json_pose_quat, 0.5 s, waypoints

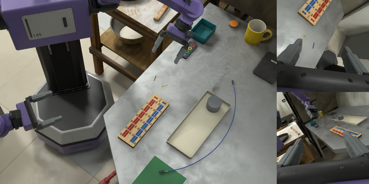R 506 -36 196, -20 98 -7, 97 19 -15, 94. L 338 434 143, 39 -58 -72, -44 -80 40, 94. Camera 1282 78 1485, -51 13 -85, 24 97 1
{"right": {"position": [0.506, -0.036, 0.196], "rotation": [0.559, -0.504, -0.530, -0.390], "gripper": 0.094}, "left": {"position": [0.338, 0.434, 0.143], "rotation": [0.268, 0.912, -0.164, 0.263], "gripper": 0.094}}

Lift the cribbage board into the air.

{"left": {"position": [0.428, 0.395, 0.086], "rotation": [0.081, 0.929, -0.361, 0.009]}}
